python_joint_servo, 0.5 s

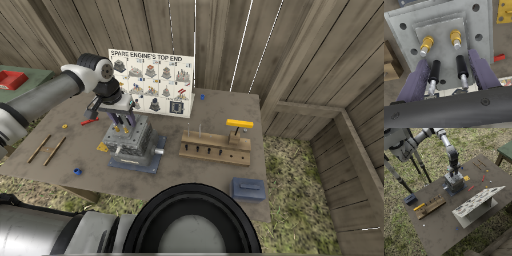R joints -90 104 93 113 78 82 -13, 621 246 211, 0 0 -100, 16 99 -1, 56. Torso joints 663. Base. Head 0 54. Camera 243 0 694, 59 0 -81, 0 -100 0
arm.servo_j([-1.566, 1.818, 1.625, 1.972, 1.358, 1.426, -0.222])
arm.gripper.move(0.056)
torso.move(0.663)
base.move(0.000, 0.000, 0.000)
head.move(0.000, 0.944)

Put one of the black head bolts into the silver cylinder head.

arm.servo_j([-1.582, 1.892, 1.513, 1.938, 1.245, 1.508, -0.193])
arm.gripper.move(0.026)
